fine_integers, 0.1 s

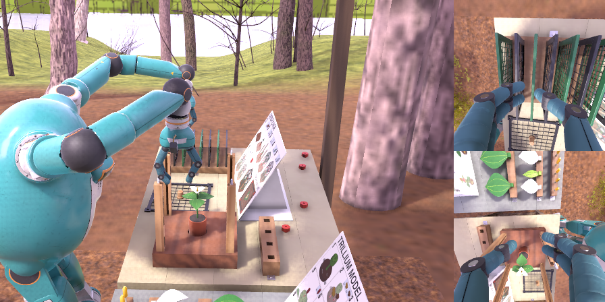R 376 -304 344, 0 0 -100, -99 17 0, 40, tips 0 -29 145, 12 28 146, -12 28 147. L 472 528 162, -7 0 -100, 98 -20 -6, 15, tips 0 17 146, 12 -15 147, -12 -15 147. Base. Camera 270 -1555 974, 17 90 -40, 98 -18 2
37602,-30367,34437,20193,-24008,-9,3963,0,-2875,14528,1151,2797,14637,-1152,2800,14680,47176,52842,16209,-23973,-19629,769,1476,0,1666,14567,1152,-1535,14675,-1151,-1505,14653,0,0,0

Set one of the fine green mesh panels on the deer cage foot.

37618,-30375,34462,20195,-24014,-13,3940,0,-2905,14524,1152,2735,14643,-1151,2809,14718,51861,51801,16670,-23966,-19616,723,1518,0,1693,14576,1152,-1594,14703,-1151,-1580,14694,23,12,2
